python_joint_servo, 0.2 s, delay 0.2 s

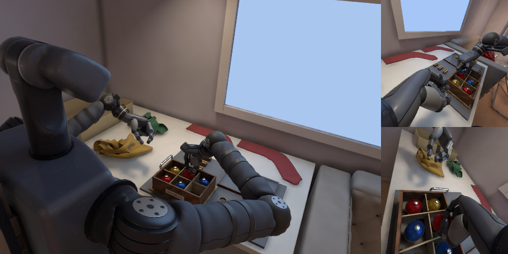R joints 71 30 -76 93 79 -57 3, 540 -2 858, -11 7 -99, 52 85 0, 1, tips 18 35 106, 18 57 108, 7 43 67, -10 41 60, -21 40 54. L joints 31 43 -13 97 96 -80 12, 506 200 929, -36 -65 -67, -88 48 1, 13, tips 15 -33 124, 24 -61 125, 7 -61 125, -10 -40 66, -21 -39 60. Torso joints 623. Base. Camera -157 -460 1522, 73 49 -49, 58 -81 6
right.servo_j([1.232, 0.520, -1.326, 1.623, 1.386, -1.001, 0.049])
right.gripper.move(0.001)
right.move_thumb(0.018, 0.035, 0.106)
right.move_index(0.018, 0.057, 0.108)
right.move_middle(0.007, 0.043, 0.067)
right.move_ring(-0.010, 0.041, 0.060)
right.move_little(-0.021, 0.040, 0.054)
left.servo_j([0.533, 0.754, -0.219, 1.694, 1.679, -1.402, 0.205])
left.gripper.move(0.013)
left.move_thumb(0.015, -0.033, 0.124)
left.move_index(0.024, -0.061, 0.125)
left.move_middle(0.007, -0.061, 0.125)
left.move_ring(-0.010, -0.040, 0.066)
left.move_little(-0.021, -0.039, 0.060)
torso.move(0.623)
base.move(0.000, 0.000, 0.000)

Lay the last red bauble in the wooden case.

right.servo_j([1.199, 0.516, -1.337, 1.607, 1.364, -0.971, 0.033])
right.move_thumb(0.018, 0.036, 0.106)
right.move_index(0.018, 0.056, 0.108)
left.move_little(-0.022, -0.039, 0.059)
